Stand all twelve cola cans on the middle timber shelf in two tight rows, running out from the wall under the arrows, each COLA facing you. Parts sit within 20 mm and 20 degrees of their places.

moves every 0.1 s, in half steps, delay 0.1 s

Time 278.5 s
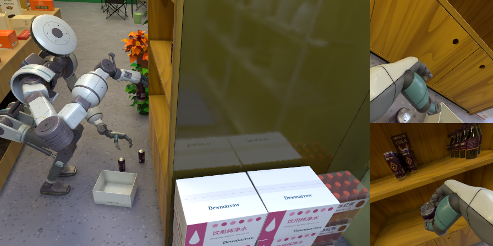C534 R443662605525568569595494470049t521523653i530593655m506592654e372666471 L398842658547536419416491447082t521493653i530391655m505390655e281759752

R505380497506524499500e540440539 L459580550504504498500
R504380500505524497500e541434545 L457580549504506498500
R508380503506524499500e539432546 L458580551505504497500
R516390506508524498500 L457580554505504497500
R530402508510524498500 L459578553505504497500
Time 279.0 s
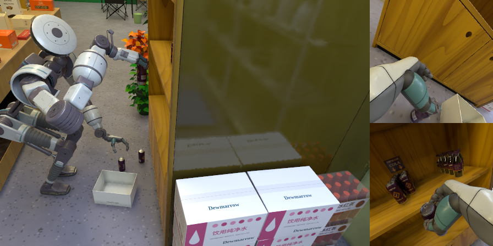C534 R445629605542562566586497448049t521523653i530593655m506592654e385648483 L386865673545537419413495450082t521493653i530391655m505390655e287759752

R547422511510522498500 L463574548508504498500
R562438515507520497500 L468570540508502498500
R574460516505516497500 L475562523506502499500e518526472
R578476516505512497500 L485556509504500500500e519526469
R573490514 L498542496504500500500
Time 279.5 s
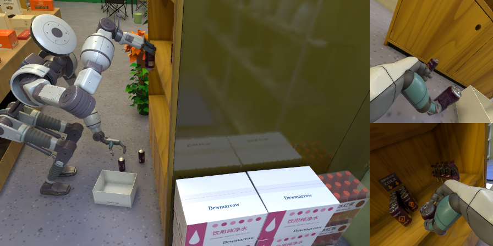C534 R460612608554557562576500435049t521523653i530593655m506592654e394640496 L378882682543540419412499453082t521493653i530391655m505390655e291765745

R561496511501504497500 L503532488
R544498508501502497500t504530493m500490497e511500515 L506520484502500499500
R529500504e506500508 L507512486
R514498502e502498504 L506506490
hold
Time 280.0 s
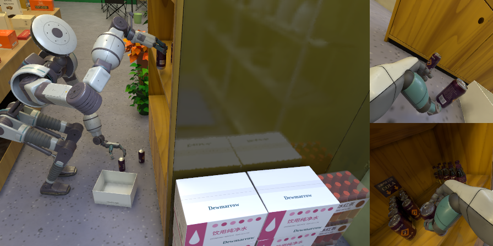C534 R473611610555556561574500433049t522523653i530593655m505592654e397640500 L379889679543541420412500453082t521493653i530391655m505390655e294769739

hold
hold
R507500506 L503502492
R518504516500502500500 L507508481
R534508530501504502500 L513516467
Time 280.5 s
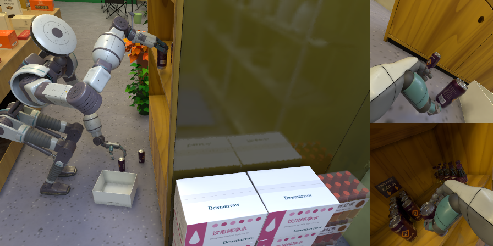C534 R474611611556556561574500433049t522523653i530593655m505592654e398640501 L379889678543541420412500452082t521493653i530391655m505390655e294770738

R546508542501504502500 L519522456
R553508546 L524524447
R554508545500502500500 L524526447500498500500
R552508540502502499500 L523524451
R548506537 L522522457
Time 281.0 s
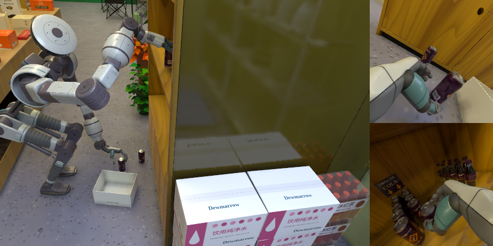C534 R485613620556557560572501431049t522523653i530593655m505592654e404640511 L384894668544541420412500452082t521493653i530391655m505390655e297775729

R539506530 L521518464
R531506523 L516516468
R518508516 L513512476
R512510507 L510510480
R504508503 L508508485
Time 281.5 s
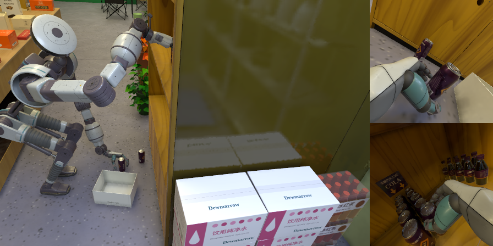C534 R495615627557556560572501431049t522523653i530593655m505592654e409640519 L389899659544541420412500452082t521493653i530391655m505390655e302780718

R501504502 L506506488
hold
hold
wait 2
R499500498
R499504498
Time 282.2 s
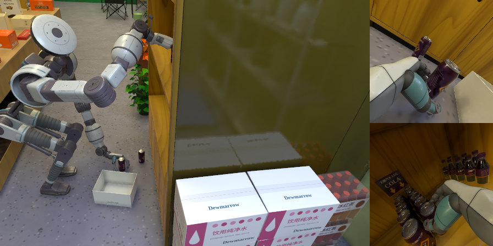C534 R495617628557556560572501431049t522523653i530593655m505592654e409641519 L390900656544541420412500452082t521493653i530391655m505390655e303781716

R499506498
R500506500
R500498500
hold
hold
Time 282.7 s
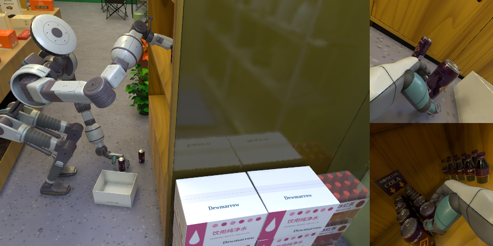C534 R495618628557556560572501431049t523523653i530593655m505591654e409642519 L390900656544541420412500452082t521493653i530391655m505390655e303781716

hold
hold
hold
R500500500t501520497i500486498m500494499 L499496503t500497500i500503500m500502500
Rt500505500i500497500m500499500 L497494504t500494500i500506500m500506500
Rt500499500i500501500m500501500 L498496505t500491500i500509500m500509500
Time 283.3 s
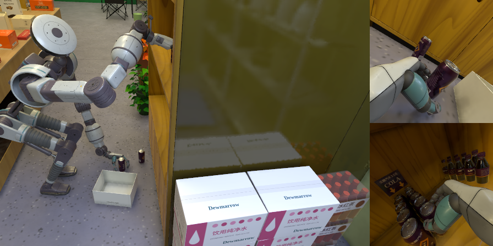C534 R495617628557556560572501431051t522521653i530593655m505592654e409642519 L390899657544541420412500452077t521491653i530394655m505393655e302780717

Lt500489500i500510500m500511500
Rt501500500i500501500m500501500 Lt500489500i500511500m500511500
Ri500501500m500501500 Lt500490500i500511500m500511500
Rt501498500i500504500m500504500 Lt500491500i500510500m500511500
Rt500496500i500506500m500506500 Lt500498499i500502499m500501499
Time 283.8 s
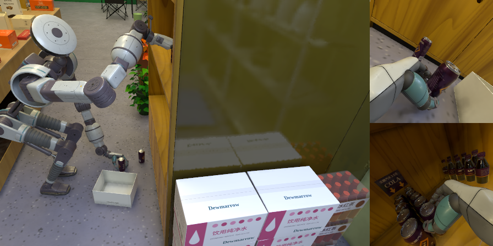C534 R495617628557556560572501431056t522519653i530596655m505594654e409642519 L390899657544541420412500452052t521480654i530407655m505407655e302780717

Ri500504500 Lt501485497i500508498m501503498
Ri500501500 Lt502472494i500515497m501506497
Rt499500500m501501500 Lt502470493i499518496m501509497
Lt502469493i499521496m500512497
Rt500501500
Rt500501500
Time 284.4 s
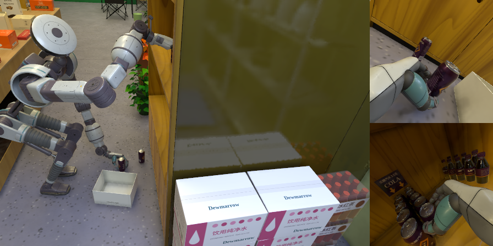C534 R495617628557556560572501431063t521516653i530599655m506599654e409642519 L390899657544541420412500452050t521478653i530408654m506407654e302780717

L500498500
R496496495 L500490500
R489492490 L500480500
R480484481 L502462499
R475480474 L500448496500502500500
R467474467500498500500 L501428493500506504500
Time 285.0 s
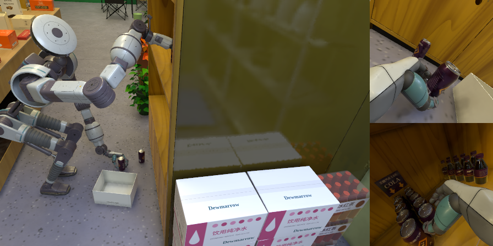C534 R493616625557556560572501431063t521516653i530599655m506599654e407641516 L390894657544541420412500452050t520478653i530408655m505407654e298778724

R457472465498496501500 L504412489501510506500
R448472465496492502500 L506400484500514509500e469452585
R442474470495488503500 L507394477501518511500e476450580
R440478475495482503500 L511388473501522515500t505469493e484450574
R436482482494478505500 L514386469499526516500
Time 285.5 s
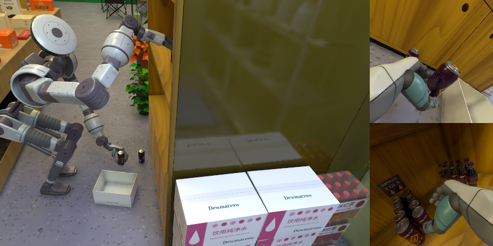C534 R480609617553558562576500435063t521516653i530599655m506599654e401639506 L390872653532546417408494461050t520478653i530408655m505407654e289766744

R432488488494472505500 L516384468497528517500
R430490493492470506500 L519386469496528515500
R434492496492468506500 L519386471493530514500
R437490497492468506500 L521386475492530511500e564450561
R444490498494468505500 L524390480491530509500e579444564
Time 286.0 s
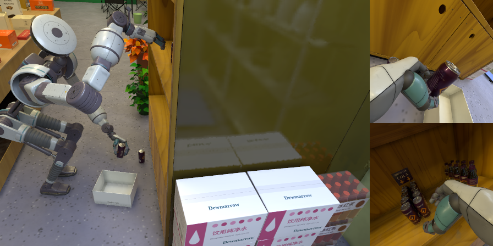C534 R464607615537564568588499453063t521516653i530599655m506599654e397640499 L393846646507547412403481482050t521478653i530408655m505407654e287760751

R446492499496470506500 L519396480490528507500
R446492499496470506500 L518394483486528504500
R445494500496468506500e486506480 L516390483486530502500
R445496501495468504500 L512386488482530500500
R445496501495468504500 L509384491480528496500
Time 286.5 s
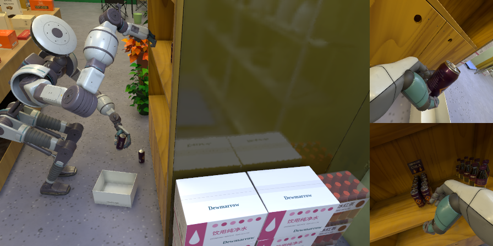C534 R447605615512568572598502481063t521516653i530599655m506599654e392641493 L396816641479538410404476512050t522478653i530408655m505407654e301749763

R446500508495468504500 L499388494480526494500
R448502511496466506500 L494388496479526492500e503496505
R448508516496466506500 L485390496480524490500e499494507
R449510518495466504500 L479390497479520488500e494494507
R447512523495468504500 L472392498479518488500e488492508
